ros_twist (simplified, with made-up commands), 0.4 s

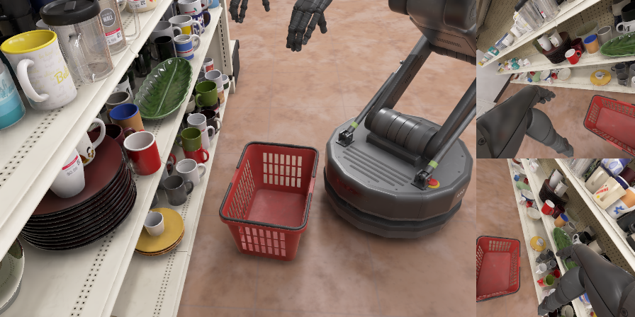R 333 -398 769, 0 0 -100, 100 0 0, 96, tips 15 -12 123, 21 106 124, 4 106 125, -13 107 122, -28 104 102. L 430 -74 815, 0 0 -100, -100 0 0, 96, tips 15 12 123, 21 -106 124, 4 -106 125, -13 -107 122, -28 -104 102. Camera 1135 574 1231, -44 -63 -64, -77 63 -8

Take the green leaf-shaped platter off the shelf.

right_twist: {linear: {x: -0.001, y: 0.004, z: -0.035}, angular: {x: 0.01, y: 0.02, z: 0.13}}
right_gripper: {position: 0.084}
right_thumb: {thumb_x: 0.000, thumb_y: 0.027, thumb_z: 0.002}
right_index: {index_x: 0.000, index_y: -0.028, index_z: 0.002}
right_middle: {middle_x: 0.000, middle_y: -0.030, middle_z: 0.000}
right_ring: {ring_x: 0.000, ring_y: -0.030, ring_z: 0.000}
right_little: {little_x: 0.000, little_y: -0.022, little_z: 0.010}
left_twist: {linear: {x: 0.001, y: 0.000, z: 0.000}, angular: {x: 0.00, y: 0.00, z: 0.00}}
left_gripper: {position: 0.096}
left_thumb: {thumb_x: 0.000, thumb_y: 0.000, thumb_z: 0.000}
left_index: {index_x: 0.000, index_y: 0.000, index_z: 0.000}
left_middle: {middle_x: 0.000, middle_y: 0.000, middle_z: 0.000}
left_ring: {ring_x: 0.000, ring_y: 0.000, ring_z: 0.000}
left_little: {little_x: 0.000, little_y: 0.000, little_z: 0.000}
